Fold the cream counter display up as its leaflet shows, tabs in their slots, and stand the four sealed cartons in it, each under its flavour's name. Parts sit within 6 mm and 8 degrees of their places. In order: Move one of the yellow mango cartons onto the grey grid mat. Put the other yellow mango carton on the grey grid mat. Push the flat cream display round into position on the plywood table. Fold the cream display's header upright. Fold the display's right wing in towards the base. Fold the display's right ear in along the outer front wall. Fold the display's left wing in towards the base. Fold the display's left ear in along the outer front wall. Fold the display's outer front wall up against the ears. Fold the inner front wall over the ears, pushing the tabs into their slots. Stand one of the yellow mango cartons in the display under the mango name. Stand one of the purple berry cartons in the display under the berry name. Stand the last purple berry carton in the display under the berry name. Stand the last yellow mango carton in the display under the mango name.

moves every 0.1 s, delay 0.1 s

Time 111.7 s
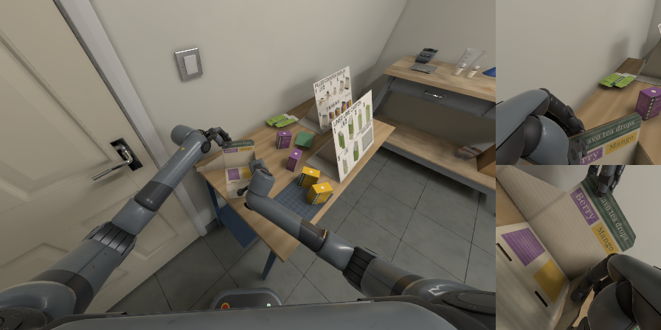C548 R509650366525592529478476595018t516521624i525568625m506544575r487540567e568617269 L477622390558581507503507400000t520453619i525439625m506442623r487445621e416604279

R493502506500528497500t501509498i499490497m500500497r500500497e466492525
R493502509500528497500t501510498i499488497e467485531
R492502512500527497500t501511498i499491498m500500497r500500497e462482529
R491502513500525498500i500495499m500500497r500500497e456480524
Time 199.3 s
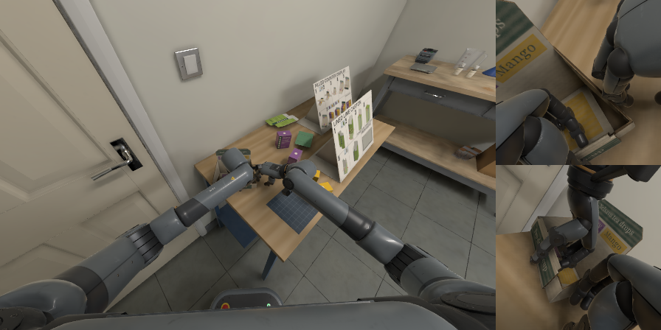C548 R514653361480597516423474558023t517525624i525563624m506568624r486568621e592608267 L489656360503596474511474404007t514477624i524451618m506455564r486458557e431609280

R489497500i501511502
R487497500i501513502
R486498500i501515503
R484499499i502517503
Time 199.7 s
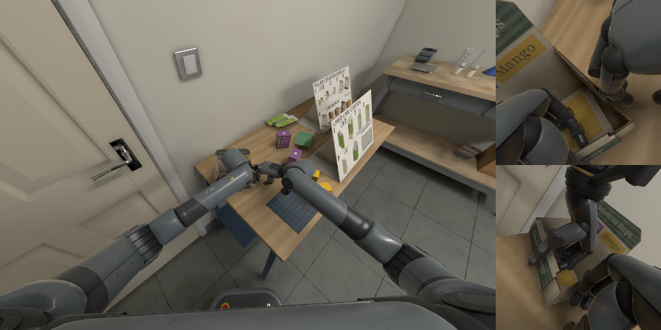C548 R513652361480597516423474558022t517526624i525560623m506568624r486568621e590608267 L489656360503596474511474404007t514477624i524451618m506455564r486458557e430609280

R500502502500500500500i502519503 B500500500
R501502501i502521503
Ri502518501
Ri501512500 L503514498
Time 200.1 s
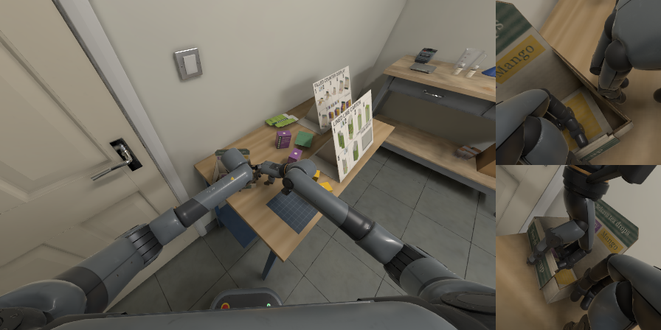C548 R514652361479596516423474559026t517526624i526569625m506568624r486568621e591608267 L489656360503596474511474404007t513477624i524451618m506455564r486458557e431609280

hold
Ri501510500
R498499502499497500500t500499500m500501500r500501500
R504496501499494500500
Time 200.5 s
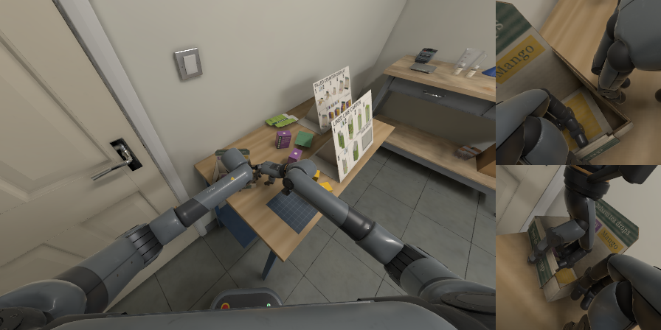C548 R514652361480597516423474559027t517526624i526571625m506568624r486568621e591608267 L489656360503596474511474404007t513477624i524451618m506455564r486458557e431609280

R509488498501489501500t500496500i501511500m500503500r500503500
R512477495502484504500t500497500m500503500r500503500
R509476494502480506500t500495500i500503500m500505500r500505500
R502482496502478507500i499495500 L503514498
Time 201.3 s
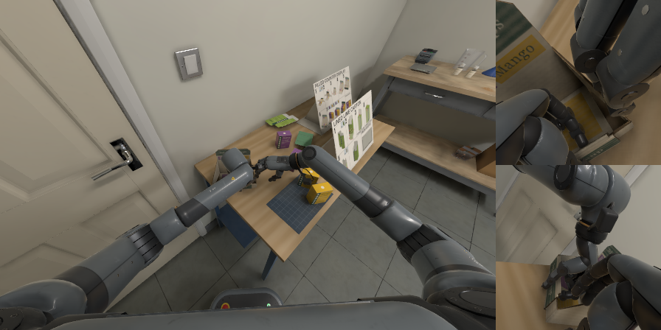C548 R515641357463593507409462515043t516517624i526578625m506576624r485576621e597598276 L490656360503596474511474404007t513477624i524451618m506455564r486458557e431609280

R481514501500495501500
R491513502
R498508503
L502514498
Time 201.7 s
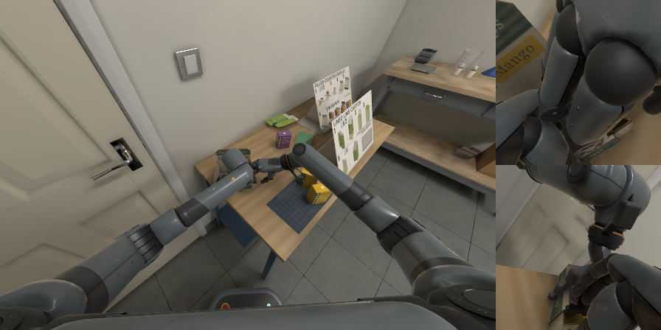C548 R507645357460592503409460505045t516516624i526578625m506577624r485578621e590600281 L490656360503596474511474404007t513477624i524451618m506455564r486458557e432609280

hold
R501502502
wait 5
R502505504499500500500
R504510505
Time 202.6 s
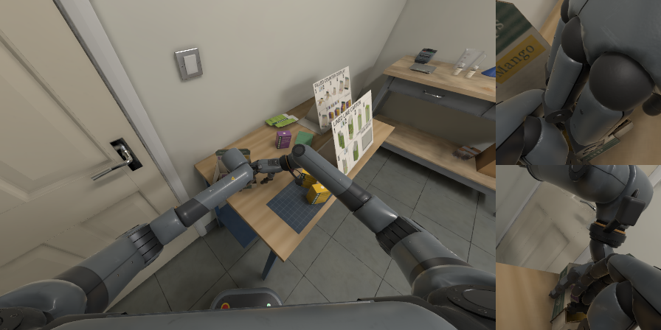C548 R507646357460592503409460505045t516516624i526578625m506577624r485578621e590600281 L490656360503596474511474404007t513477624i524451618m506455564r486458557e431609280

R504514504
R502514503
R501515502
R501517502
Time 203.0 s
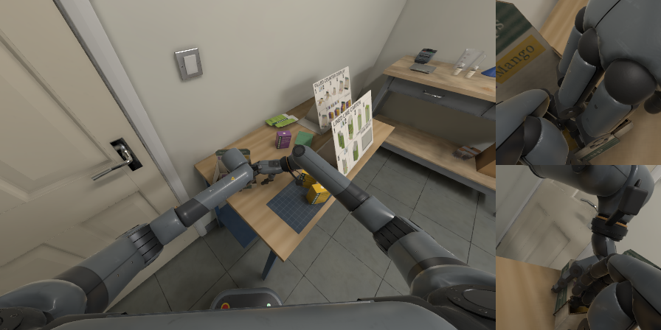C548 R508649358459591503409459505045t516516624i526579625m506577624r485578621e588601281 L490656360503596474511474404007t513476624i524451618m506455564r486458557e431609280

R500518502i500497500 L502515499
R499519502 L502516499
R498518502499501497500i499494500
R498518502i499493500
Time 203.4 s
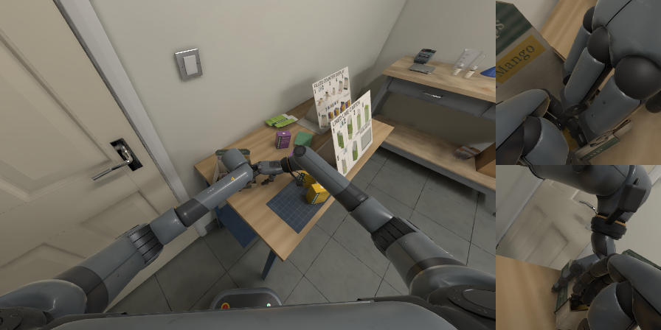C548 R508650358457590503410457505047t516516624i527582624m506577624r485578621e587602282 L489656361503597474511474404007t514476624i524451618m506455564r486458557e431609281

R498518502499500496500i499492501
Ri499491501
hold
R498518502i499490500
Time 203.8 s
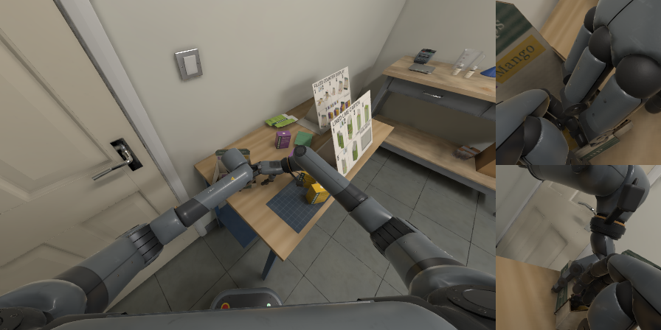C548 R508649358455590502411455505046t516516624i527581625m506577624r485578621e587602282 L489656361503597474511474404007t514476624i524450618m506455564r486458557e431609281

R499518502
Ri499490500
Ri499489500
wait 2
Ri499488499 L500509502t502494499i500495503
L501513499t499500500i500501500
Ri499488499 L501513500t500501500i500499500
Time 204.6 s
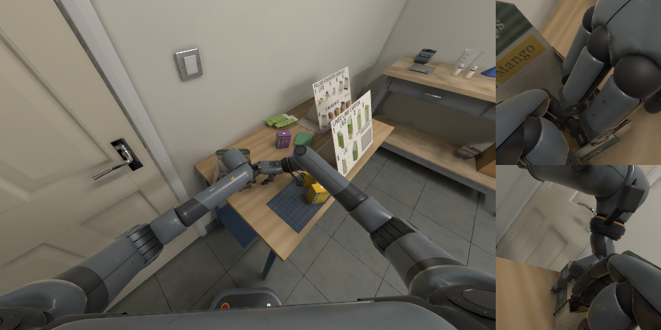C548 R508649358455589502411455505046t516516624i527580625m506577624r485578621e587602282 L489656360503596474511473404007t514476624i524450618m506455564r486458557e431609281

Ri499488499 L500510499i500499501
R500518502i499487499 L499507499t501500500i500498502
L499505500
R500517502 L497500500t500502500i500495502
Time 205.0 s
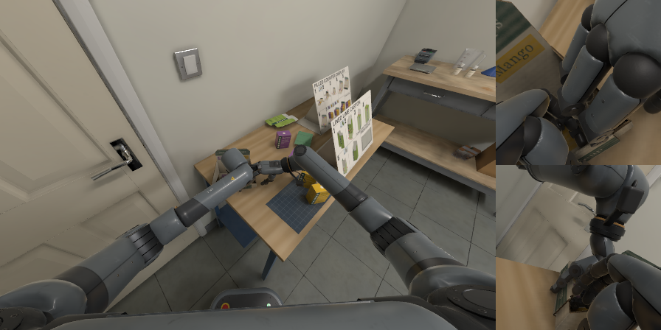C548 R508649358455589502411455505046t516516624i527579625m506577624r485578621e587602281 L489656360503596474511473404009t513478624i524451617m506455564r486458557e431609280

Ri499486499 L494493500500501500500
L488484499505505500500i500497501
Ri499485498 L481476496511509501500
L477473493515514500500i500503499
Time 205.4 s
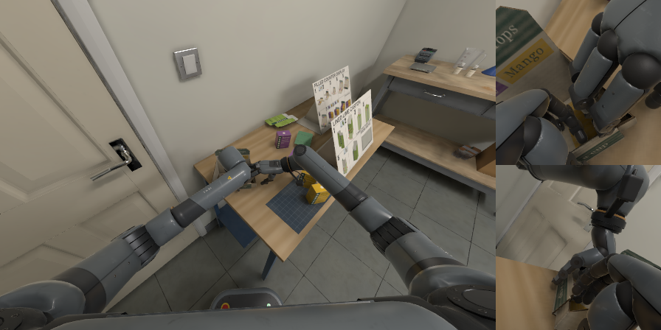C548 R507649358455589502411455505046t516516624i527580625m506577624r485578621e586602281 L487652359502597476508476403014t513480624i524444620m506455564r486458557e427609278

Ri499484498 L475474492517518500500t500499500
L475482494515520499500i499504498
Ri499484498 L476490498512522497500t502498500i500496503m500501505r500501504e458489477
L475496502509524496500t503497500i501491505m500501507r500501505
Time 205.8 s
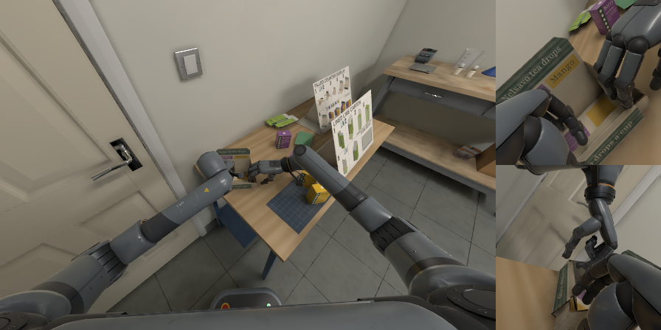C548 R508649358456590502411456506045t516516624i526578625m506577624r485578621e587602281 L477641355499600498483498401012t513479624i524447619m506455564r486458557e411609268

L475498503508526495500i501489505m500501507r500501505
L474498503508526495500t502497500i501491503m500500506r500501505
L474498503508526495500r500501504
L474499503508526495500r500501503
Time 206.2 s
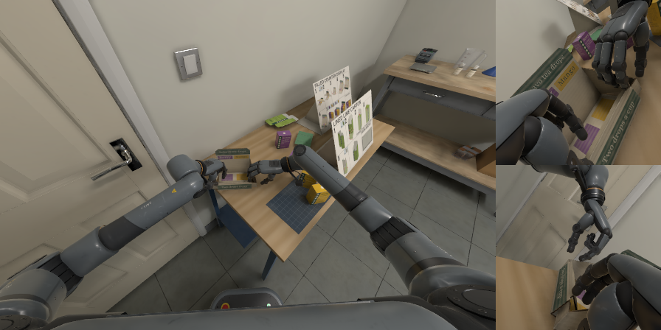C548 R507649358456590502411456506045t516516624i526578625m506577624r485578621e587602281 L467640355507599509448512415014t516476624i525436624m506456572r487459563e394600261

Ri499484498 L473500504507524495500m500500501r500500502
L469503504505516496500i500499500
Ri498483498 L466506503503508497500
L471508502
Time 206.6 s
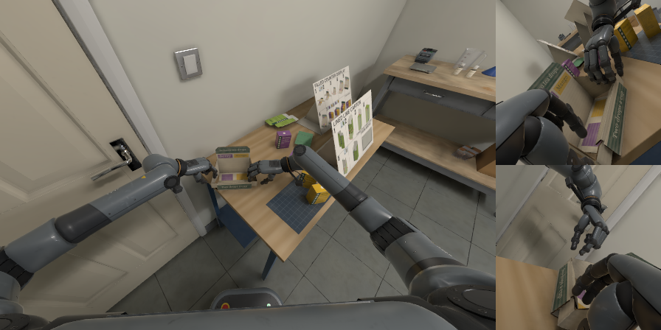C548 R507649358456590503411456506045t516516624i526578625m506577624r485578621e587602281 L455639355517597515425523438014t517475624i525433625m506456575r487460566e382586259

L480507502500501500500
L490505502
L497503502499500500500
hold
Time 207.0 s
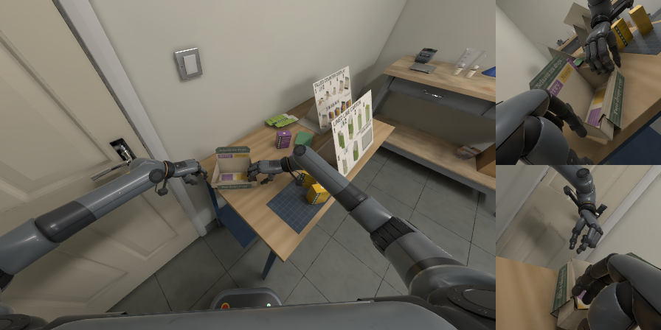C548 R507649358456590503411456506045t516516624i526578625m506577624r485578621e587602281 L446642356519597516423524441014t517475624i525433625m506456575r487459567e380582257

hold
Ri498483497
hold
L500501501
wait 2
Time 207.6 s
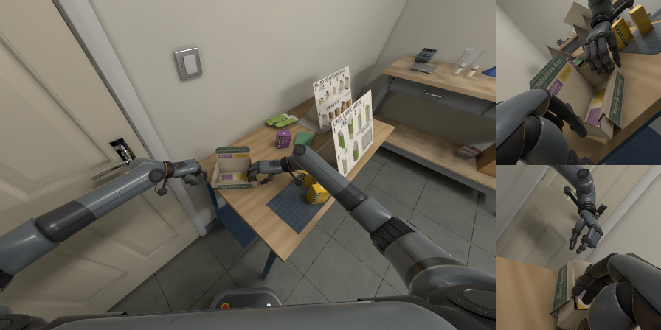C548 R507649358456590503411456506045t516516624i526578625m506577624r485578621e587602281 L446642355519597515423524441014t517475624i525433625m506456575r487459567e380582257

Ri498483497
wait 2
L500505501
L500509501
L500514501
L500517501500500499500
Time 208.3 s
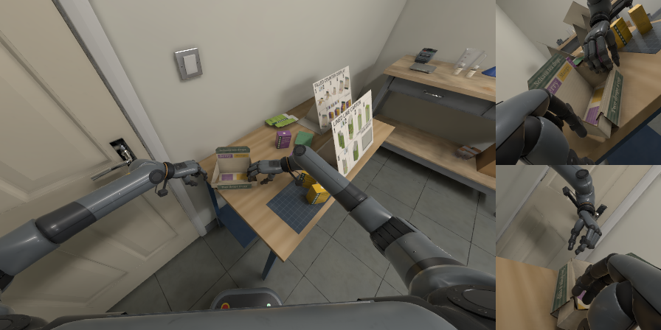C548 R507649358456590503411456506045t516516624i526577625m506577624r485578621e587602281 L446643355519597515423524441014t517475624i525433625m506456575r487459567e380583257

L501518501
L501516502500500499500
L503511502
L504507502
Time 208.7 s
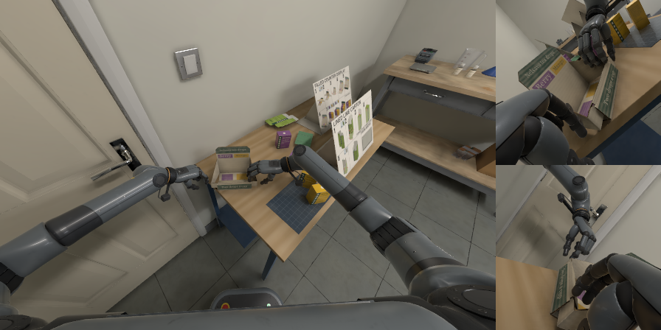C548 R507649358456590503411456506045t516516624i526577625m506577624r485578621e587602281 L446650355520597516423525441014t517475624i525433625m506456575r487459567e382586257

L504504502
L503502502
L502501501
hold
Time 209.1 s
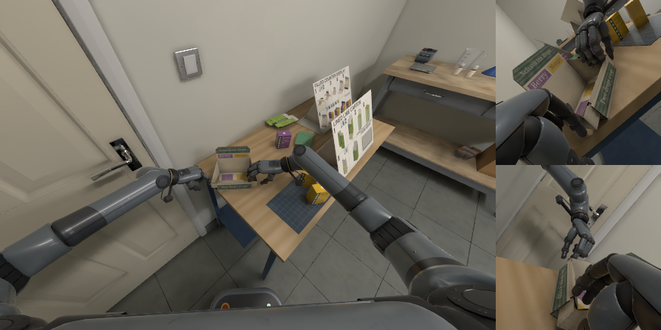C548 R507649358456590503411456506045t516516624i526577625m506577624r485578621e587602281 L448651355520597516423525441014t517475624i525433625m506456575r487459567e383587257

hold
hold
L502502502
L504502502
L505501502
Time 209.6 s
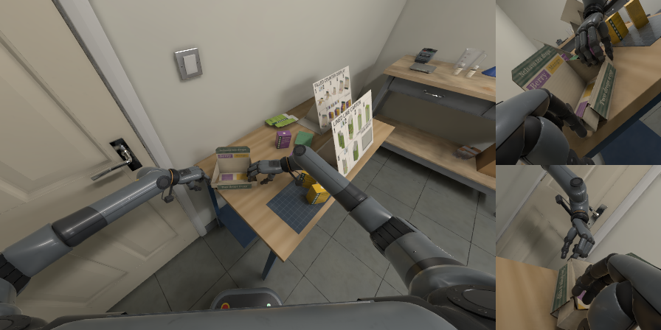C548 R507649358456590503411456506045t516516624i526577625m506577624r485578621e587602281 L449651355520597516423525441014t517475624i525433625m506456575r487459567e383587257

L506501502
L507501503
L508501503
L508501502i500496501
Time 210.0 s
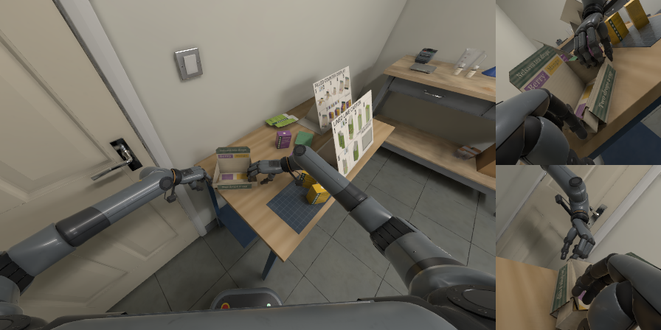C548 R507649358456590503411456506044t516516624i526577624m506577624r485578621e587602281 L451651355520597516423525441012t517475624i525436624m506456575r487459567e384588258

Ri499484498 L507500502i500495501e500499503
L506500502i500494501
Li501492502
hold
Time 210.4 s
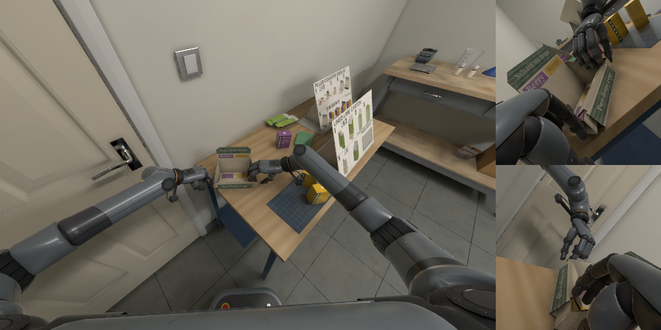C548 R508649359456590503411456506044t516516624i526577625m506577624r485578621e587602281 L452651355520597516423525441012t517475624i525437624m506456575r487459567e384588259

Li501491502
Li501492501
Li501492501
hold
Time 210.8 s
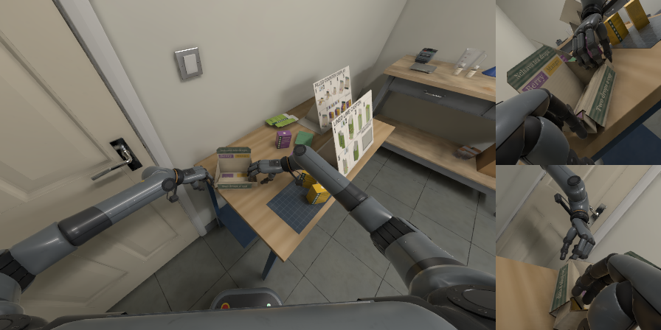C548 R508649359456590503411456506044t516516624i526577625m506577624r485578621e587602281 L452651355520597516423525441013t517475624i525434625m506456575r487459567e384588259

Ri499485498 Li501492500
hold
hold
hold
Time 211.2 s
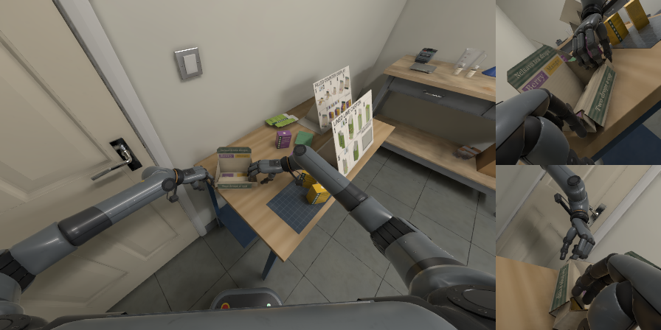C548 R508649359456590503411456506044t516516624i526577625m506577624r485578621e587602281 L452651355520597516423525441014t517475624i525433625m506456575r487459567e384588259

hold
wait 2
R501516495 Li501493501
R501514493i499486499
R501513492
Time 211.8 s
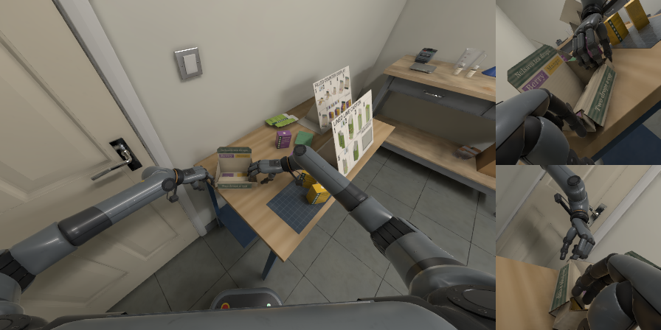C548 R508649359456590503411456506044t516516624i526577625m506577624r485578621e587602281 L452651355520597516423525441014t517475624i525432625m506456575r487459567e384588259

R502513493 Li500495501
R502513494 Li500497501
R501513495i499486498 Li500499501
R501512497 Li500501500
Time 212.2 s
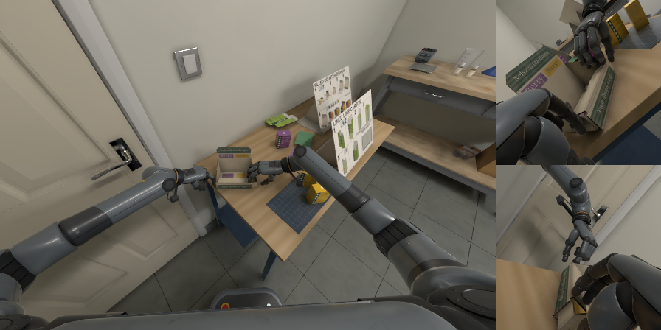C548 R507648356456590503410456506045t516516624i526577625m506577624r485578621e588602280 L453651355520597516423526441017t517475624i526427626m506456575r487459567e384588259

R502512498 Li500504499
R502513498i499487497 Li499505499
hold
hold
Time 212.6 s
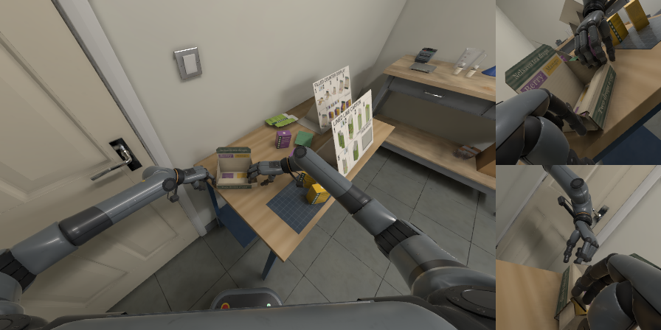C548 R507648356457590502410456506044t516516624i526576625m506577624r485578621e589602279 L453651355520597516423525441015t517475624i526430625m506456575r487459567e384588259

hold
Ri499488498 L498500503
L497498503500501500500
L496494504500502499500
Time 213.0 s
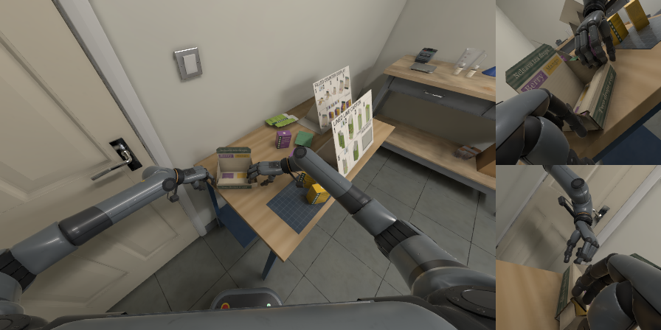C548 R507648356457590502410457506044t516516624i526577624m506577624r485578621e589602279 L453651355520597516423525441014t517475624i525432625m506456575r487459567e384588259

L495489504500503499500
Ri499488499 L498480503500503500500
L503474501499504501500t500502500i500498500
L509480500498508503500i500497500
